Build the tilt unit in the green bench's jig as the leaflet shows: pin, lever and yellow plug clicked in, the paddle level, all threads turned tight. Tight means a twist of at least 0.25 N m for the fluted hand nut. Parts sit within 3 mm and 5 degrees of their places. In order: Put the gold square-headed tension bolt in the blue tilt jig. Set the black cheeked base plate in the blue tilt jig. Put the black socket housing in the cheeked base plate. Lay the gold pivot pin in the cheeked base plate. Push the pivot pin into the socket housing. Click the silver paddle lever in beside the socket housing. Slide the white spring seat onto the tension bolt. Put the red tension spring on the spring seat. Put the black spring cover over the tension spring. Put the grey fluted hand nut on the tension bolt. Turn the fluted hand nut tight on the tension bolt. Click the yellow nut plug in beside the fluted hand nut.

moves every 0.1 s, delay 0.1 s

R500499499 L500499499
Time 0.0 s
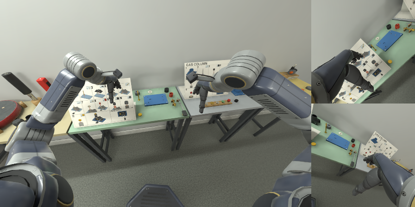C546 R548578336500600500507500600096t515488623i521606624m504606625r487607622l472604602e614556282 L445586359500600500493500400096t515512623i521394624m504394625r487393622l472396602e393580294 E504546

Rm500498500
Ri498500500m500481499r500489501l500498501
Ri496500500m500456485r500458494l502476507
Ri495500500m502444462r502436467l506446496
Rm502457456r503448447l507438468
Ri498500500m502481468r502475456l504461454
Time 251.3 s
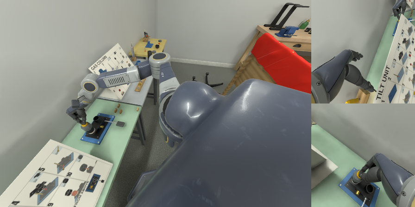C550 R404615320501596471400499496000t515541625i517550625m507544565r490542558l478541553e505558358 L377571209500600500560500420096t515512623i521394624m504394625r487393622l472396602e416574138 E443550

Rt501513496i501490496
Rt500517494i499487494
hold
Rl500500499
Rm500500499
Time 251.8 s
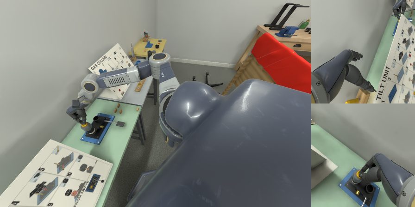C550 R404615320501596472400499496000t514540625i517549625m507545563r490543556l478542551e504558358 L377571209500600500560500420096t515512623i521394624m504394625r487393622l472396602e416574138 E443550

R503511499
R503512499
R504513499
R504514498
R504515498
R504516498
R504517498
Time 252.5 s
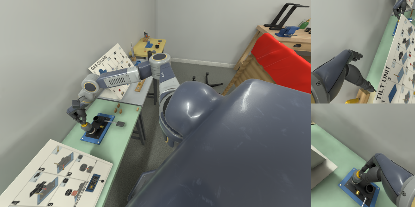C550 R404616320500596472400499496000t514541625i517549625m507545563r490543556l478542551e504559358 L377571209500600500560500420096t515512623i521394624m504394625r487393622l472396602e416574138 E443550

R504518498
R504519498e500502500
R505520498e500503500
hold
hold
hold
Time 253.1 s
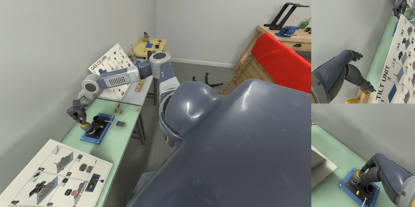C550 R404615320499596472400498496000t514541625i517549625m507545563r490543556l478542551e504558359 L377571209500600500560500420096t515512623i521394624m504394625r487393622l472396602e415573138 E443550

hold
R504521498
R505523498
R505524498500499497500
R505525498500499496500
R504524499
R504525499
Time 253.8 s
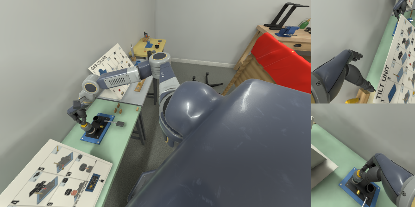C550 R404616320500596472400499496000t515544624i517553626m507545563r490543556l478542551e504558359 L377571209500600500560500420096t515512623i521394624m504394625r487393622l472396602e415573138 E443550

R504526499
R505527499499499496500
R505529499
R505530499
R505531499
R505532499500499496500
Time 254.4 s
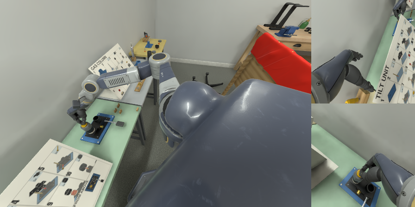C550 R404616321500596471400499496000t515544624i517553626m507545563r490543556l478542551e503558359 L377571209500600500560500420096t515512623i521394624m504394625r487393622l472396602e415573138 E443550

hold
hold
R505529499t501510496i502486495m500500501l500499501
R505524499t500496500i500500499m500499505r500500503l501498502
R504511499t500481501i498516500m500498508r500497506l501499505
R505496499t501477501i499522500m500500506r500498505l501499505e499491500
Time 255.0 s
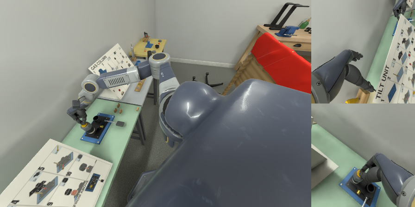C550 R404616320501596472400500496000t515543623i516553626m507544565r490543558l478541552e504558359 L377571209500600500560500420096t515512623i521394624m504394625r487393622l472396602e415573138 E443550

R507479501t500474501i498524499m499501505l500499504
R510464504t500486500i499517499m499501504r500500502l500500502
R522462509t500496500i500504500m500500502r500500502l500500502
R531466515i500499501m500499503e532485502
R536474520i500497501r500500502e538491501
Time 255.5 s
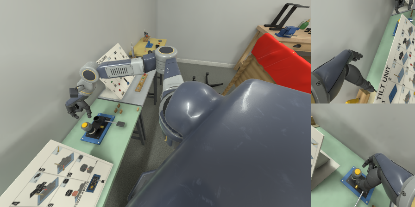C550 R414600324503596472400502496027t515519624i515576625m506544573r490541563l478540558e515550359 L378571208500600500560500420096t515512623i521394624m504394625r487393622l472396602e417574137 E443550

R538482521i500498500r500500502l500500501e539498499
R532492518r500500502e532500497
R524499513e521503497
R513501506l501499501
R504501502
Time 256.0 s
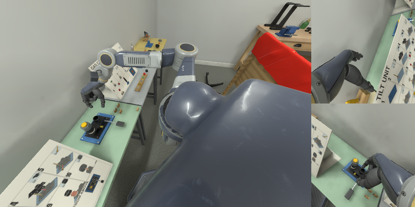C550 R428595332503596471400502495025t515519624i515575625m506543574r490540566l478540559e530550357 L377571209500600500560500420096t515512623i521394624m504394625r487393622l472396602e416573137 E443550

hold
hold
hold
hold
hold
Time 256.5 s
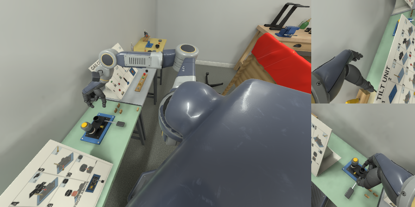C550 R429596332504596471400503495025t515519624i515575625m506543574r490540566l479539560e530550358 L377571208500600500560500420096t515512623i521394624m504394625r487393622l472396602e416573137 E443550

hold
hold
hold
hold
hold
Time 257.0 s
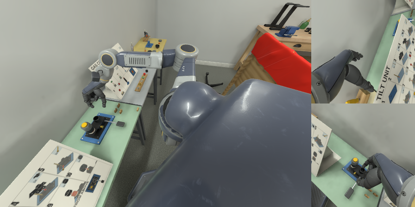C550 R428596332504596471400503495025t515519624i515575625m506543574r490540566l479539560e530550358 L377571208500600500560500420096t515512623i521394624m504394625r487393622l472396602e416573137 E443550

done
